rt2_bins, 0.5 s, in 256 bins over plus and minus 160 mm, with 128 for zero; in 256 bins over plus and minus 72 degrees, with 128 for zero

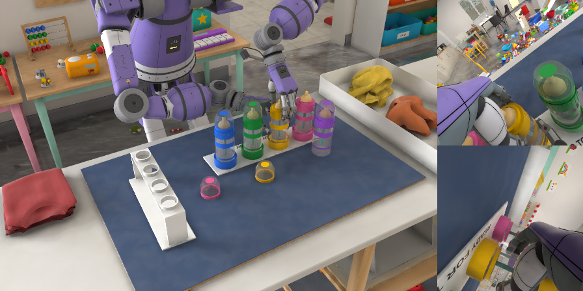R 456 159 74, 96 3 -27, -3 100 1, 51, tips 15 13 125, 24 79 125, 6 79 125, -10 42 56. L 465 159 141, 0 0 -100, -100 4 1, 51, tips 16 -13 124, 24 -79 125, 6 -79 125, -10 -40 63. Base. Camera 1401 -518 841, -73 36 -58, 47 88 -4

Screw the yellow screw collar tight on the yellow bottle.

0 128 128 128 128 128 128 159 128 128 128 128 128 128 128 128 128 128 128 128 127 128 128 128 129 52 160 128 128 128 128 129 128 128 129 128 128 128 125 128 128 128
